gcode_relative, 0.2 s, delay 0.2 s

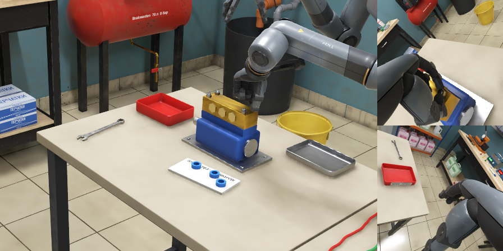R 480 -175 262, 0 0 -100, 100 0 0, 96, tips 17 -13 122, 29 106 123, 6 107 125, -18 107 121. L 480 254 144, -1 0 -100, -30 95 0, 1, tips 16 -33 106, 25 -56 108, 6 -44 72, -13 -40 64. Base. Camera 633 1745 787, 0 -90 -43, -100 -3 5

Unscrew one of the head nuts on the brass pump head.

T2 G91 G1 X-0.8 Y1.3 Z0.0 A0.2 B0.1 C21.7 S0.0
T2 M100 (thumb) 0.4 -1.3 -0.7
T2 M100 (index) 0.0 1.9 -1.1
T2 M100 (middle) 0.0 -0.1 -1.7
T2 M100 (ring) 0.0 0.0 -1.3
